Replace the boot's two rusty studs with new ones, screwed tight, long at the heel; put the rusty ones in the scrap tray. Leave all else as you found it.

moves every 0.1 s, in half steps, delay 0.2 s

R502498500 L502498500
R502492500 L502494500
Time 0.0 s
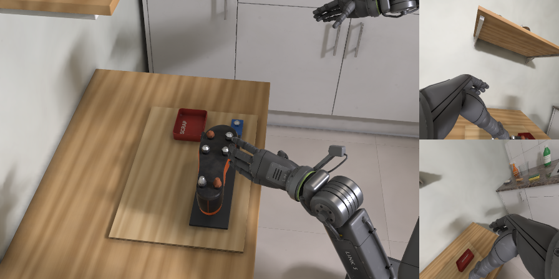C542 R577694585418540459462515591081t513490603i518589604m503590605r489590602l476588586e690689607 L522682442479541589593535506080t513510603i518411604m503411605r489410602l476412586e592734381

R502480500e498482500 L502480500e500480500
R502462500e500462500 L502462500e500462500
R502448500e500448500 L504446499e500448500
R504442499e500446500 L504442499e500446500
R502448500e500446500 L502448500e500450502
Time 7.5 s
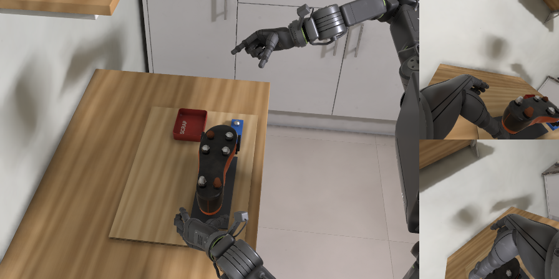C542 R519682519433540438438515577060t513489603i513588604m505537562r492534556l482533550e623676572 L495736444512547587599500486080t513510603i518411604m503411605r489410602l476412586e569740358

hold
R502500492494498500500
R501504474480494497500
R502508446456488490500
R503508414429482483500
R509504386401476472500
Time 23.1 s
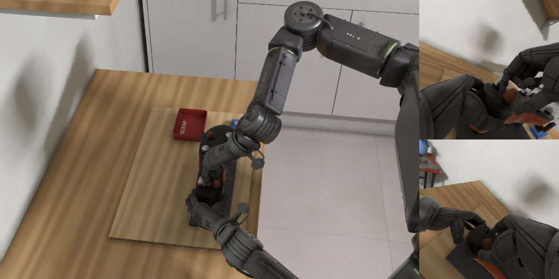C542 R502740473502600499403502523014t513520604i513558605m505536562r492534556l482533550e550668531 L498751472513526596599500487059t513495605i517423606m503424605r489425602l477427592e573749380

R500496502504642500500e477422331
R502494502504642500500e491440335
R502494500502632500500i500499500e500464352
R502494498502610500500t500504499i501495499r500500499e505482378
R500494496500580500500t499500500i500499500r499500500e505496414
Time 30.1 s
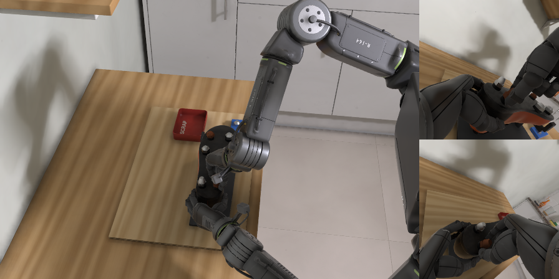C542 R502740473500600500441500581008t513524604i513554606m505536562r492534556l482532550e548648503 L498751472513526596599500487059t513495605i517423605m504424605r490425602l477427592e573749380

R502500502498420500500t501513496i502486495m500500498r500500497l501501498e506540604
R502500502498392500500t501518493i503480492m500500497e519542627
R504498502498376500500e532554641
R504498502498368502500t501518494m500500497r499500498l500500498e543550632
R504498500498368502500r499500498e547544614
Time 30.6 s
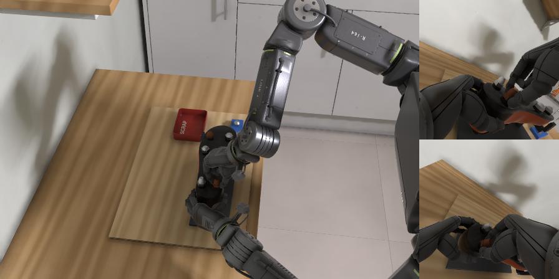C542 R502740473501600500405501533005t513526604i513552605m505536560r492534553l483533548e550655524 L498751472513526596599500487059t513495605i517423605m504424605r490425602l477427592e573749380

R504498500498368500500m500500497r500500498l500500498e544540590
R504498500500380500500r500500498l500500498e535536565
R502498500498394500500
R500498500498406502500m500500498r500500498l500501498e511522522
R498498498496410502500e505554522
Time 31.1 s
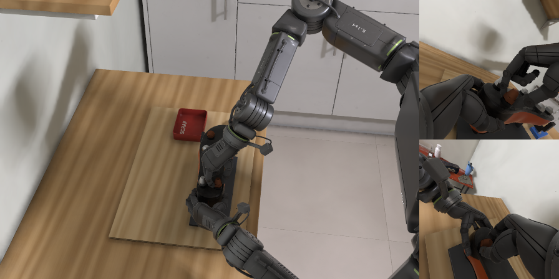C542 R503740473501600502417502444005t513527604i513552605m505537556r492534550l482533545e558662542 L498751473513526596599500487059t512496605i518423605m504424605r490425602l477427592e574749380

R500498500498410500500
R502498500498402500500i504481493m500501498r500501499l500501499 Lt503469495i499516500m500510499
R502498500496390498500
R504498498496382498500
R504498496496394498500t501514495i498481493r500501499
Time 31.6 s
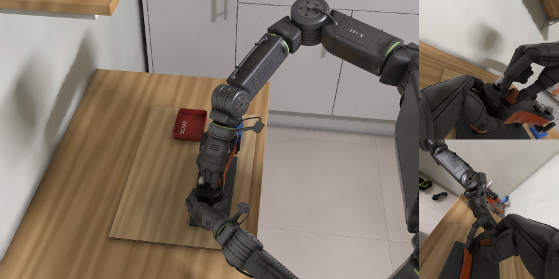C542 R502740474499600502474502403005t513528604i518553606m505537554r492534548l482535543e558676544 L498751473513526596599500487059t513496605i517423605m504424605r490425602l477427592e573749381

R504498496496420500500t502509497i497486495e466526451
R504498498498454500500t502502499i500498499r500499500
R502498498500488500500t502500500i505501500r500499501
R502498500502524500500t502500500i504502500
R502498500502558500500t502499500i502502500
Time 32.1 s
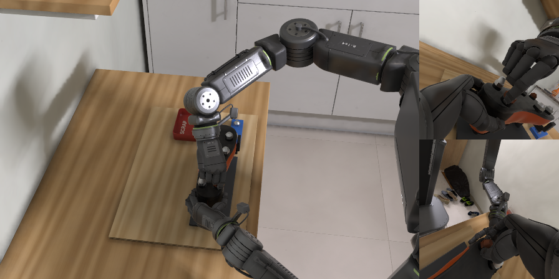C542 R502740473500600499527499404007t510526604i517553606m505538553r492534548l482535543e552683537 L498751472513526596599500487059t513496605i517423605m504424605r490426602l477427592e573749380

R504498500502594500500t501498500i501503500e536464549
R502498500500616502500t501495500i499505500m500499503r500500502l500499502 Le500500506
R504498498498616502500i497504500m500499506
R504498498498604502500m500499506r500501504l500498505e514412503
R506496496498596500500i497501500m500500505r500500503l500499503e504432492
